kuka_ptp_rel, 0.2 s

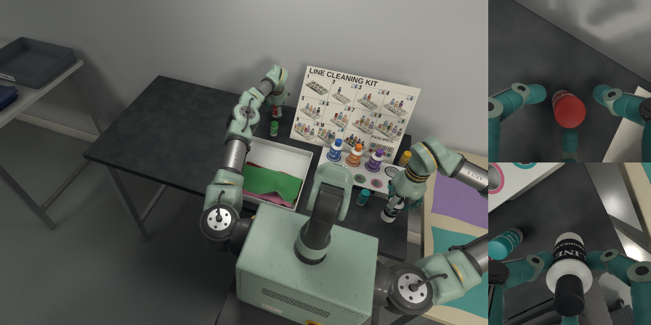R joints 106 53 -87 128 -114 120 6, 376 -234 115, 0 -1 -100, -88 -48 0, 37, tips 0 -27 146, 23 14 146, -22 14 146. L joints 97 16 -110 29 -99 75 -38, 776 269 55, 40 3 -91, 79 -52 33, 55, tips 0 36 147, 31 -18 146, -31 -17 146. Torso joints 242. Base. Camera -291 33 946, 61 22 -76, 35 -94 0

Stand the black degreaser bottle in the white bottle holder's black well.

R: PTP_REL {A1 1.24, A2 -1.29, A3 -1.16, A4 -4.73, A5 -0.34, A6 0.69, A7 -3.86}
R: GRIP(22.9)
L: PTP_REL {A1 0.01, A2 0.03, A3 0.00, A4 0.06, A5 -0.01, A6 -0.01, A7 0.04}
L: GRIP(56.1)
